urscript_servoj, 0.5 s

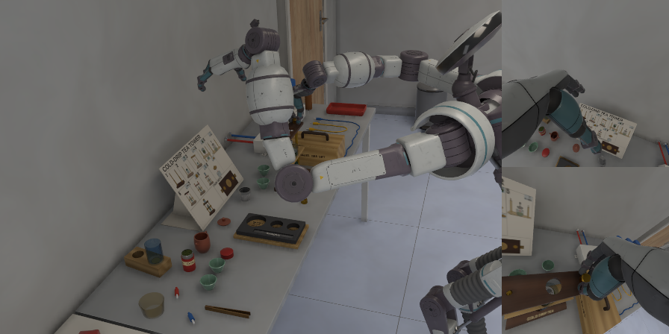R joints 121 20 -85 88 56 -87 78, 854 53 275, -1 1 -100, 98 -19 -1, 18, tips 22 38 153, 34 75 155, 9 77 155. L joints 99 52 -11 101 41 -110 77, 755 506 602, 54 -33 -77, -53 -85 0, 119, tips 21 14 152, 30 -130 154, 6 -130 154. Torso joints 403. Base. Camera -613 1602 1189, 67 -58 -47, -68 -72 -8
servoj([2.1168, 0.3535, -1.4914, 1.5379, 0.9703, -1.5177, 1.3680]) # right
rq_move(217) # right
set_thumb([0.022, 0.038, 0.153]) # right
set_index([0.034, 0.075, 0.155]) # right
set_middle([0.009, 0.077, 0.155]) # right
servoj([1.7316, 0.9041, -0.1997, 1.7641, 0.7194, -1.9159, 1.3470]) # left
rq_move(0) # left
set_thumb([0.021, 0.014, 0.152]) # left
set_index([0.030, -0.130, 0.154]) # left
set_middle([0.006, -0.130, 0.154]) # left
set_torso([0.403])
set_base([0.000, 0.000, 0.0000])

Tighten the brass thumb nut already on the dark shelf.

servoj([2.2334, 0.0769, -1.7007, 1.1532, 1.2609, -1.9535, 2.2248]) # right
rq_move(248) # right
set_thumb([0.022, 0.049, 0.150]) # right
set_index([0.033, 0.069, 0.153]) # right
set_middle([0.008, 0.069, 0.152]) # right
servoj([1.7239, 0.9055, -0.1975, 1.7657, 0.7203, -1.9120, 1.3482]) # left
set_thumb([0.021, 0.013, 0.152]) # left
set_torso([0.405])
set_base([0.000, 0.000, 0.0002])
